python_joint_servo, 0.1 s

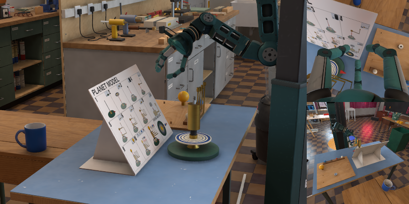R joints -29 -15 135 51 -76 100, 310 256 252, 39 44 -81, 33 -89 -33, 48, tips 0 -32 153, 28 16 153, -28 16 153. Torso joints 820. Base. Camera -968 1609 647, 67 -69 -27, -71 -70 0
arm.servo_j([-0.510, -0.266, 2.360, 0.885, -1.326, 1.750])
arm.gripper.move(0.048)
arm.move_thumb(0.000, -0.032, 0.153)
arm.move_index(0.028, 0.016, 0.153)
arm.move_middle(-0.028, 0.016, 0.153)
torso.move(0.820)
base.move(0.000, 0.000, 0.000)

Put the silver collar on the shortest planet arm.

arm.servo_j([-0.368, -0.236, 2.288, 0.896, -1.370, 1.603])
arm.move_index(0.028, 0.017, 0.153)
